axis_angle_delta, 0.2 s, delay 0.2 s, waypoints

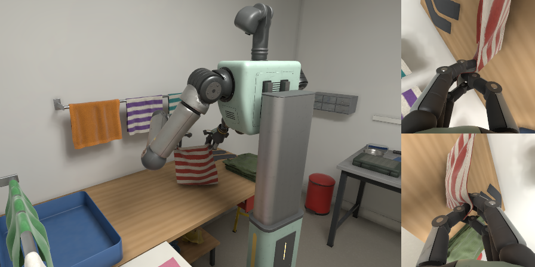R 419 -14 1054, 60 9 -79, 79 -22 57, 0, tips 0 -3 144, 23 -4 145, 0 9 149, -23 -12 139. L 530 151 1053, 52 -31 -79, -63 48 -60, 0, tips 0 -5 140, 23 7 142, 0 -14 151, -23 11 139. Base. Camera -688 713 1550, 82 -49 -30, -51 -86 1

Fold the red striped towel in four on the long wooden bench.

right position: -3.4 2.0 -4.0; rotation: 0.04 1.00 0.07 6.8; thumb: 0.0 2.5 -1.7; index: 0.0 -1.1 -0.7; middle: 0.0 -2.4 -1.1; ring: 0.0 -0.1 -0.1
left position: -2.9 2.9 -4.0; rotation: 0.55 0.82 -0.14 6.8; gripper: 0.1; thumb: 0.0 -1.6 -1.3; index: 0.0 0.6 -0.3; middle: 0.0 3.0 -1.4; ring: 0.0 0.0 0.0
base: 0.0 0.1 0.0
